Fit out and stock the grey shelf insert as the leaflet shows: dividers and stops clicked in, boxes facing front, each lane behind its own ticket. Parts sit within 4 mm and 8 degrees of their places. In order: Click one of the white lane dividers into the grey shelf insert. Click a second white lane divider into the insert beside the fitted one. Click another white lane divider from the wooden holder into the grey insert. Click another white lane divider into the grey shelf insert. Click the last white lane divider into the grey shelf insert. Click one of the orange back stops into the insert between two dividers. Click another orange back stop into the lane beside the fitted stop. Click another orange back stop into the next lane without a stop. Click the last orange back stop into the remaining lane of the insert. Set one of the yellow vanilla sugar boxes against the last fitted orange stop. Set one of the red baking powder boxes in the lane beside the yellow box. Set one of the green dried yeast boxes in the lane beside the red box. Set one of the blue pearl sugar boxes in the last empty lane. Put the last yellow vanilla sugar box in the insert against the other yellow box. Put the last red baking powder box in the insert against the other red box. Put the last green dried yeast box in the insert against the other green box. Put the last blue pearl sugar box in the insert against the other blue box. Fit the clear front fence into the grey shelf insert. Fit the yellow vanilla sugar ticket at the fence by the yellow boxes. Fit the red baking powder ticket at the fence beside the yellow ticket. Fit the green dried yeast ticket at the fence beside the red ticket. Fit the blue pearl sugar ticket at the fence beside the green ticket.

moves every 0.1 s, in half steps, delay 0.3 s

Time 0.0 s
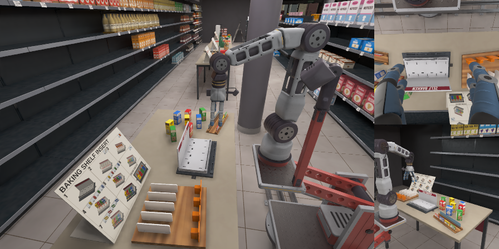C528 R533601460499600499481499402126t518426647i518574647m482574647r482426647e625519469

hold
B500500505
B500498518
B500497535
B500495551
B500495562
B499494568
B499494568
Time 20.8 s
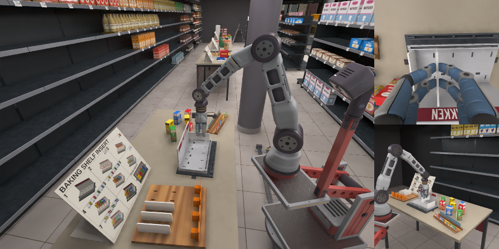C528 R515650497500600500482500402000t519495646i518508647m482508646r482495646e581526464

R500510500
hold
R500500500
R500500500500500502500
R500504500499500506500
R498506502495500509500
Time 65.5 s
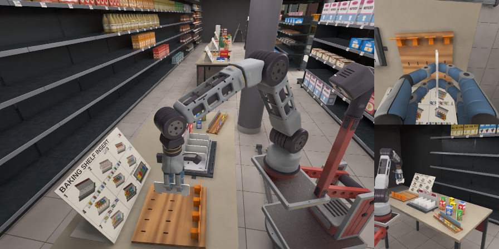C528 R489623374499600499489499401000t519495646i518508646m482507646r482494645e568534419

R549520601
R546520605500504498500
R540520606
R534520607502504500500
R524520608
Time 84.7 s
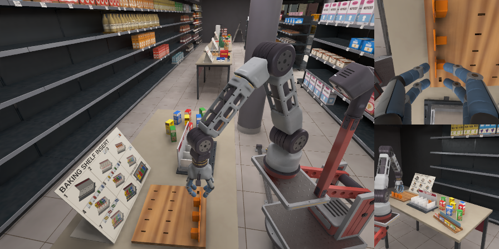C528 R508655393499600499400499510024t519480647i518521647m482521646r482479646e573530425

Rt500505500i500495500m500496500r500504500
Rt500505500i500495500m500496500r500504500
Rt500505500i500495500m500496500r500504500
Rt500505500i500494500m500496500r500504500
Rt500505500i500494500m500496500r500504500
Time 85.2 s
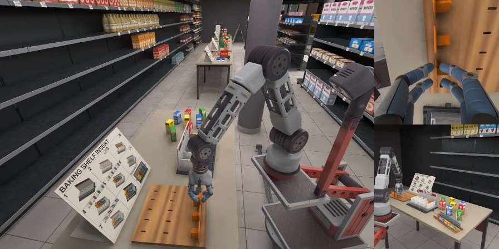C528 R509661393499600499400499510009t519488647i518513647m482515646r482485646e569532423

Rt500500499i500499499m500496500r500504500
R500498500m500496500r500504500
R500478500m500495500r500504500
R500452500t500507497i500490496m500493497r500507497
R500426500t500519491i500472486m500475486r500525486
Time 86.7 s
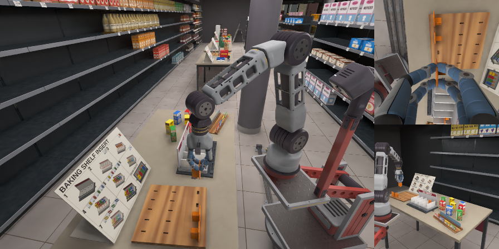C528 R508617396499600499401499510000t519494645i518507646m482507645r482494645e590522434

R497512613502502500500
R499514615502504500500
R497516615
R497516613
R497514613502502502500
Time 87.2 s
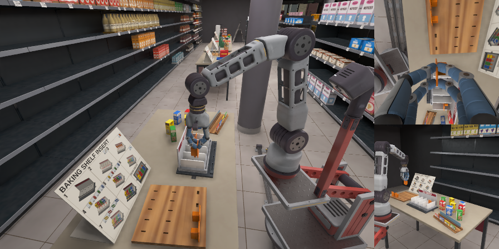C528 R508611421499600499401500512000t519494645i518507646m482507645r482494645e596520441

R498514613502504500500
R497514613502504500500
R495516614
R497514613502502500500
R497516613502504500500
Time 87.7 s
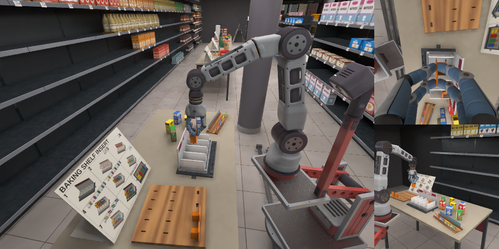C528 R507615451499600499401499515000t519494645i518507646m482507645r482494645e596520447

R496520609
R497548589
R498576565502502500500
R499594538
R499596520
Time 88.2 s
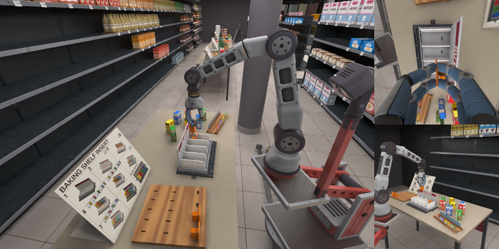C528 R506619481499600499402499518000t519494645i518507646m482507645r482494645e589522455

R499588510
R501576504500500502500
R502564500
R500550500
R500528500
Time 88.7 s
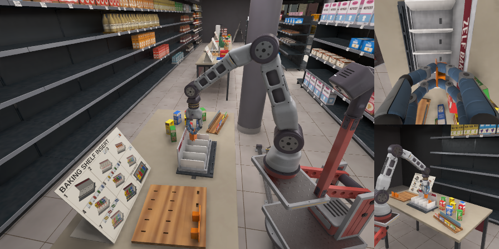C528 R505642492500600500402500519000t519494645i518507646m482507645r482494645e578527462

hold
R500500500
hold
hold
R500502498501498504500
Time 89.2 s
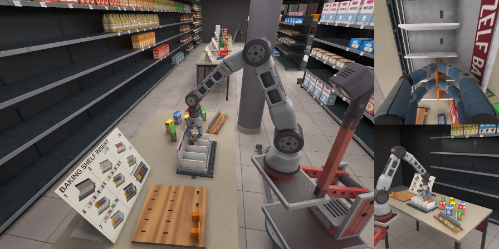C528 R505653492499600500402499519000t519494645i518507646m482507645r482494645e573530464

R498506498503496508500
R500508498503496506500
R500510498
R500512500
R500512500
R500510500
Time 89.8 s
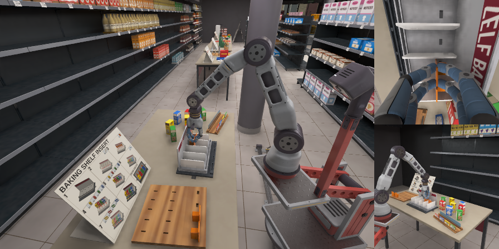C528 R505654492495600501401495516000t519494645i518507646m482507645r482494645e573529464

R500510500
R500512500
R500512500
R500510500
R500512500
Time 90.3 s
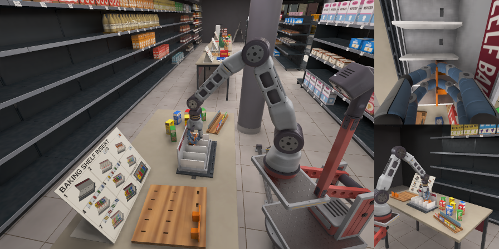C528 R505657492495600501401495516000t519494645i518507646m482507645r482494645e572530465

R500516500
R500518498
R500514498500500500500
R500508498
R500502500
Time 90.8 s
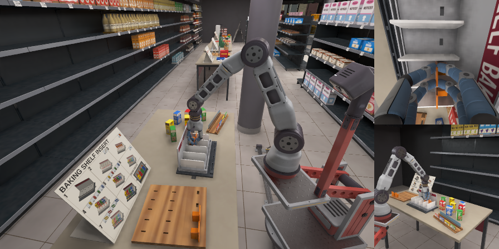C528 R505658492495600501402495516000t519494645i518507646m482506645r482494645e571531465

R500498500
R500494498
R500490498
R500488498
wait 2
R500490498t500518490i500473484m500475485r500525485
R500492498t500502499i500497499m500497499r500503499
Rt500499500i500501500m500501500r500499500
R502494498
R504492498t500500499r500500499
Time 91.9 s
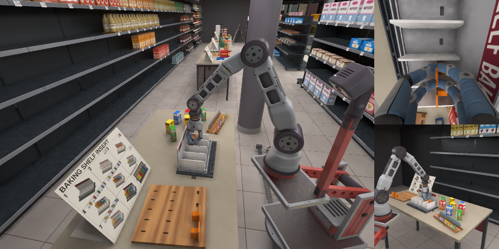C528 R505658492495600501402495517000t519494645i518508646m482507645r482494645e571531465

R506486497t500499499i500499499m500500499
R508468497t500496500i500502499m500502499r500496500
R509450491t500491501i500507499m500507499r500491501
R509448461t500488501i500511499m500511500r500488501
R505458429t500490501i500509500r500490501
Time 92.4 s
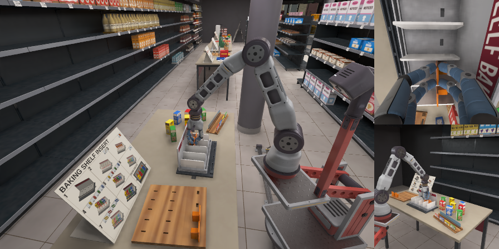C528 R505656492495600501402495516003t519492645i518512647m482511646r482492645e572530464

R502478403500498498500m500506501
R500496393
R500506387498498498500
R500504387r500499500
R500504387498498498500
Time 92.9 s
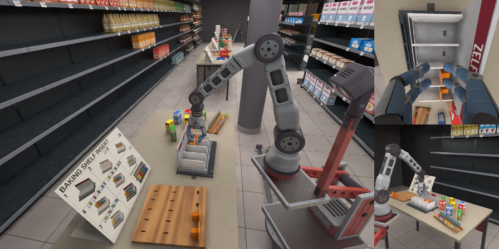C528 R507646478495600501401495516026t519479647i518522646m482522646r482480646e581525456

R500504387
R498506387498496498500
R498506387
R498506389
R500504387498498498500
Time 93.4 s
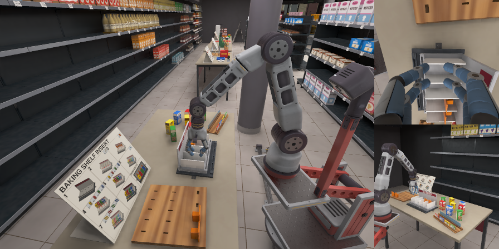C528 R507647448497600501401497515027t519478647i518522646m482522647r482478646e582524446

R500504387
R500506387498498498500
R498506387498496500500
R498506389
R499504395498498498500
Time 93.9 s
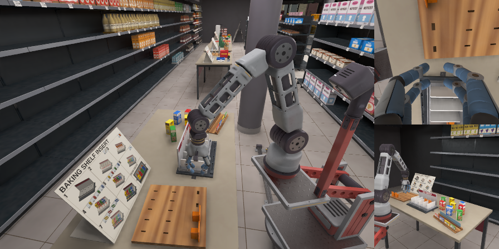C528 R507648418498600500401498512027t519478647i518522646m482522647r482478646e579526436

R499504401
R499504413
R498506426
R499514444498498500500
R501518458
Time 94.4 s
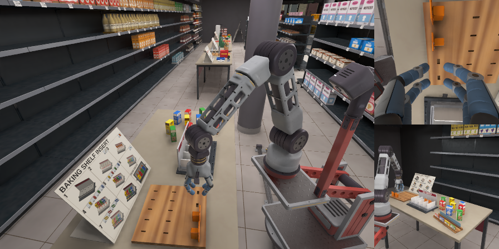C528 R507650389499600500401499510027t519478647i518522646m482522647r482478646e574530424

R501512478
R499506492
hold
R500500500
R500502500t500502500i500499500m500498500r500501500
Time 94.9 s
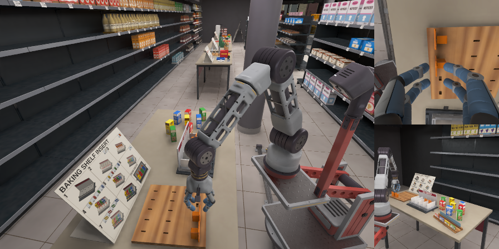C528 R507653375499600499400499509027t519478647i518522646m482522647r482478646e571533417

R500522500t500505500i500495500m500495500r500504500
R500542500t500505500
R502544500t500505500i500495500m500495500r500504500
R500534500t500505500i500495500m500495500r500504500
R500518500t500505500i500495500m500495500r500504500
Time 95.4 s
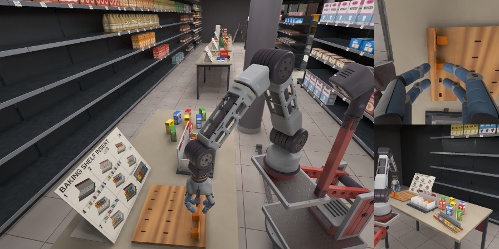C528 R507656375499600499400499509022t519482647i518520646m482519647r482480646e570534416

R500506500t500505500i500495500m500495500r500504500
Rt500505500i500495500m500495500r500505500
R500498500t500505500i500495500m500495500
Rt500505500i500495500m500495500r500505500
Rt500504500i500495500m500495500r500505500
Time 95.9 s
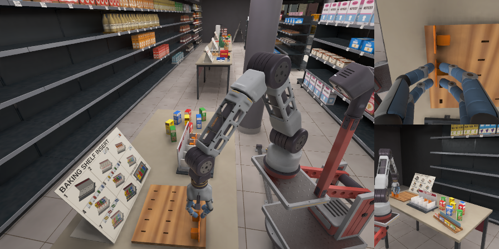C528 R507662375499600499400499509007t519489647i518512647m482512647r482486646e567536414

Rt500500499i500500499m500495500r500505500
R500496500t500507497i500490496m500492497r500508497
R500478500t500520489i500473484m500475484r500525485
R500454500t500530481i500459471m500461470r500539471
R500426500t500532477i500456465m500458465r500542466
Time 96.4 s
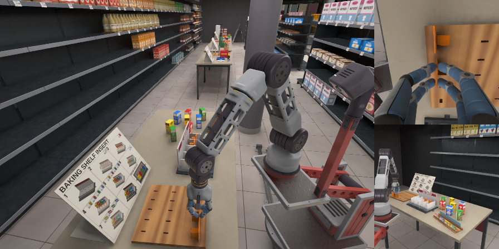C528 R507661375499600499400499509002t519492647i518510647m482508648r482491647e567536414

R498406502r500541468
R499392504
R499388508t500531479
R498386514502502498500
R497392525
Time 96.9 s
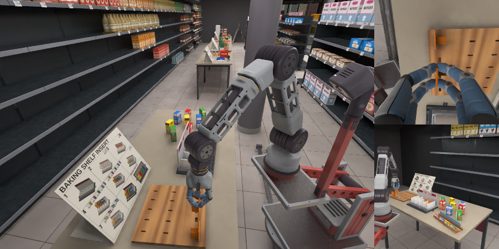C528 R507644376499600498400499509000t519495646i518508646m482506646r482493645e573531418

R496414549500502500500
R498438575500504500500
R495468599
R496488609
R495496614502502500500
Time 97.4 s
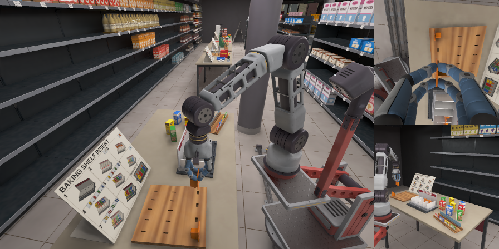C528 R506617384499600498401499511000t519495646i518508646m482506646r482493645e584525427

R495496616502504500500
R495498616
R495498614500502500500
R497496613502502500500
R497496615502504500500
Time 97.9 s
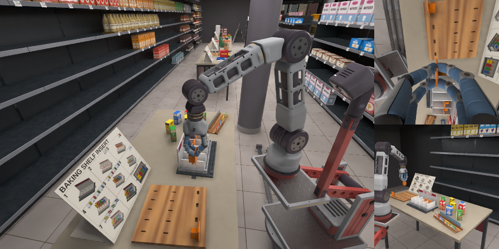C528 R505614413499600499401500514000t519495646i518508646m482506646r482493645e591522438

R495498616
R495498616502502500500
R495496614502502500500
R494498612502504500500
R494514608
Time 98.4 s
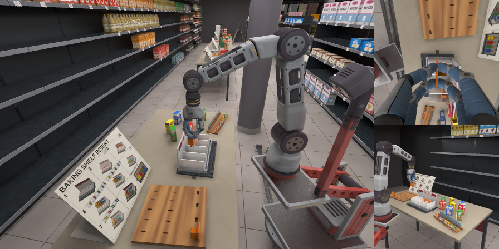C528 R504614444499600498401500516000t519495646i518508646m482506646r482493645e593521445

R496534595502502500500
R499568567
R499596538502502502500
R499606520
R501600510500502500500
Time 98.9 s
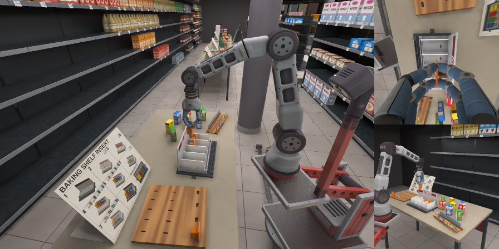C528 R502618471499600499402500518000t519495646i518508646m482506646r482493645e589522452

R501590504
R500578502
R502562502
R500550500
R500530500
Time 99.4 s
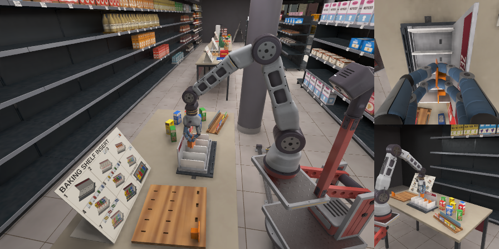C528 R502644476500600499402500519000t519495646i518508646m482506646r482493645e578526456

hold
hold
hold
R500500500500498502500
R500504498501492504500
R500508498499488508500
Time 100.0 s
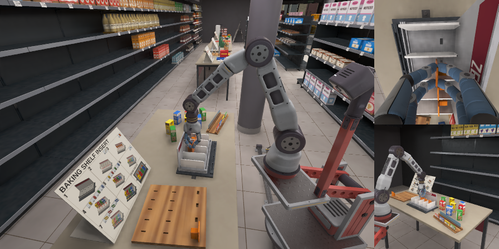C528 R502653476499600499402499519000t519495646i518508646m482506646r482493645e572529458

R498510498499490506500
R500510500
R500512500
R500512500
R500512500
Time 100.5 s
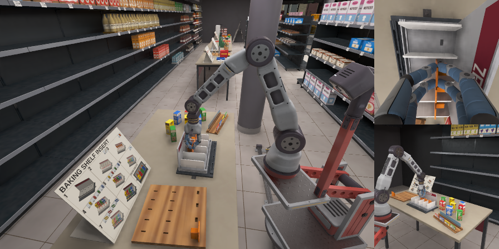C528 R502654476495600499401495513000t519495646i518508646m482506646r482493645e572529458

R500512500
R500510500
R500510500
R500510500t499530480
R500512500
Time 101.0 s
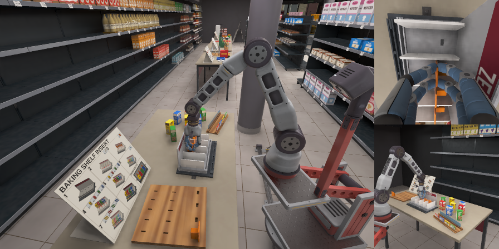C528 R502658476495600499401495513000t519495646i518508646m482506646r482493645e571530458

R500516500
R500520500
R500516500t500531478i500457466m500459467
R500510500
R500506500
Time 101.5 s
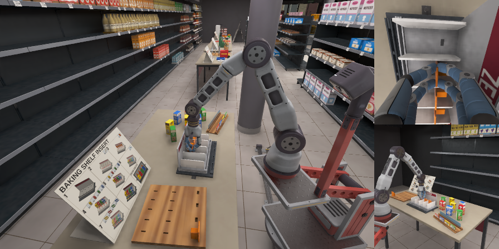C528 R502659476495600499401495513000t518495646i518508646m482506645r482493645e570530459

R500500500
R500496500
R500492500
R500490500
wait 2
R500492500t500523486i500467479m500468479r500531480
R502494500t500507497i500489496m500490496r500510496
Rt500499500i500500501m500500501r500501500
R504494499i500500499m500500499r500500499
R506494499t500500499i500500499m500500499r500500499
R508490497t500500499r500500499
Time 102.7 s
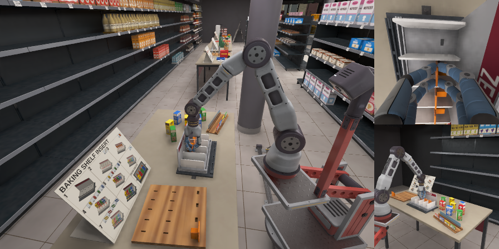C528 R502658476495600499401495513000t519494646i518509647m482507646r482492646e570530459

R508472497t500497500i500501499m500501499r500497500
R509454491t500492500i500504498m500505498r500492500
R510446466t500488501i500508498m500509498r500489501
R506454437500498500500t500488501i500510500m500511500r500488501
R505474413i500506501m500508501r500492501
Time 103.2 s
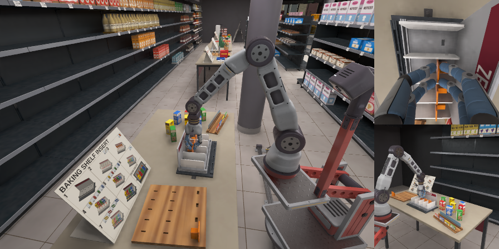C528 R503654475495600499401495513005t519492646i518513647m482511647r482490645e573529458

R501492399r500497501
R500500393500500498500
R500500393
R500502393
R500502393498498498500
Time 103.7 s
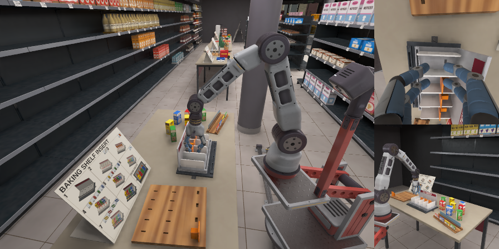C528 R504646455495600499401495512027t519479647i518522647m482521646r482478647e581525450

R500502393
R500500393
R500500393
R500502393500498498500
R500502393
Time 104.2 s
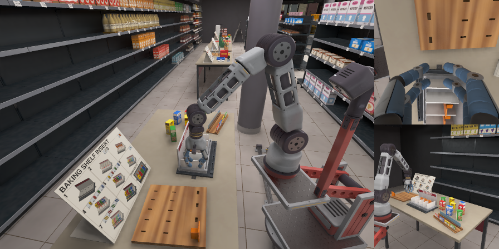C528 R505646429497600499401497511027t519478647i518522647m482522646r482478647e580525440

R500500393
R500500393
R500502393498500498500
R500502393
R499502395
